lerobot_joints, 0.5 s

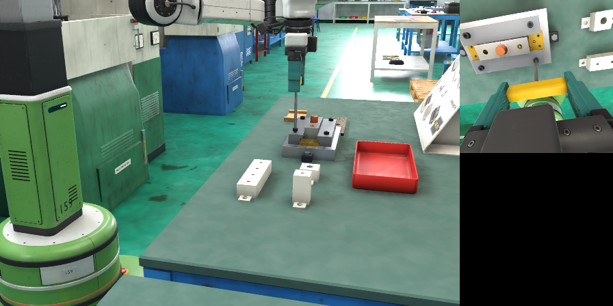R joints -52 83 79 115 -88 -103 -66, 713 -32 180, 0 0 -100, 6 -100 0, 83. Torso joints 388. Base. Camera 911 -1238 398, -28 91 -31, 96 29 -1
{"j1.pos": -51.6, "j2.pos": 83.1, "j3.pos": 78.8, "j4.pos": 115.1, "j5.pos": -88.2, "j6.pos": -102.7, "j7.pos": -65.9, "grip.pos": 88, "t1.pos": 388.2, "forward.pos": 0.0, "left.pos": 0.0, "turn_left.pos": 0.0}

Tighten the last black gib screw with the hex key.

{"j1.pos": -51.4, "j2.pos": 83.1, "j3.pos": 78.7, "j4.pos": 114.8, "j5.pos": -88.5, "j6.pos": -103.0, "j7.pos": -3.6, "grip.pos": 78, "t1.pos": 385.4, "forward.pos": 0.0, "left.pos": 0.0, "turn_left.pos": 0.0}
